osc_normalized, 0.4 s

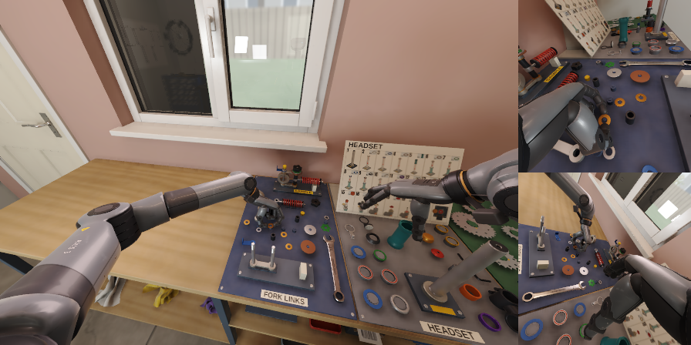R 465 -265 228, 0 1 -100, 75 66 1, 96, tips 17 -13 122, 29 106 123, 6 107 125, -18 107 121. L 563 32 10, -41 -15 -90, -52 85 10, 7, tips 16 -29 108, 25 -62 109, 6 -44 68, -13 -40 60. Base. Camera 137 13 568, 81 12 -58, 15 -99 0

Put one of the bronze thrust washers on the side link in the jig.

[0.000, 0.000, 0.000, 0.000, 0.000, 0.000, -1.00, 0.000, 0.000, 0.000, 0.000, 0.000, 0.000, 0.000, 0.000, 0.000, 0.000, 0.000, 0.000, -0.065, -0.006, 0.265, 0.000, 0.008, -0.196, 1.00, 0.000, 0.000, 0.000, 0.000, 0.000, 0.000, 0.000, 0.000, -0.011, 0.000, -0.006, -0.011, 0.000, 0.000, 0.000]
